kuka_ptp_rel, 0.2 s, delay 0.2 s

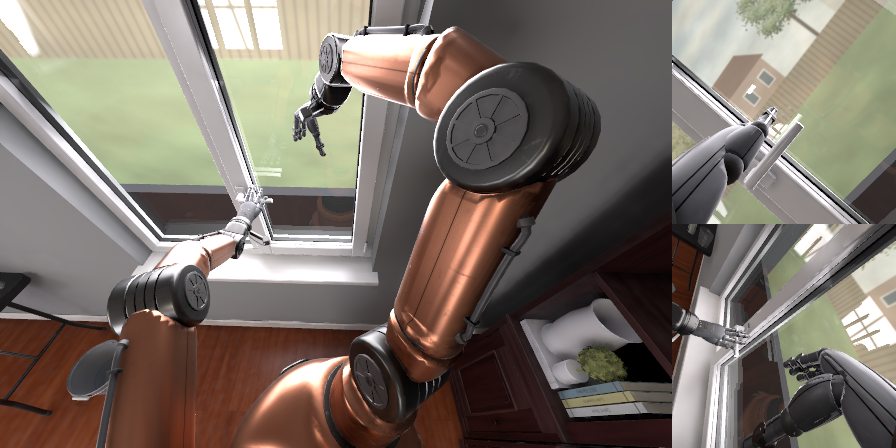R joints 13 2 -3 91 -8 46 -19, 465 -365 1540, 0 0 -100, 100 0 0, 81, tips 13 -10 103, 18 89 104, 3 90 105, -11 90 102. L joints -30 81 -11 63 -30 -31 16, 643 -249 1246, 44 -44 -78, -55 55 -62, 25, tips 46 -87 62, 22 -118 84, -1 -131 82, -15 -122 82. Torso joints 450. Camera 35 -53 1837, 49 -45 -75, -68 -73 0

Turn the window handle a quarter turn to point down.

R: PTP_REL {A1 0.18, A2 0.14, A3 -0.16, A4 -0.29, A5 0.33, A6 0.09, A7 -0.45}
L: PTP_REL {A1 -0.18, A2 3.16, A3 -1.60, A4 -2.80, A5 0.71, A6 -0.50, A7 -2.67}
L: GRIP(24.0)
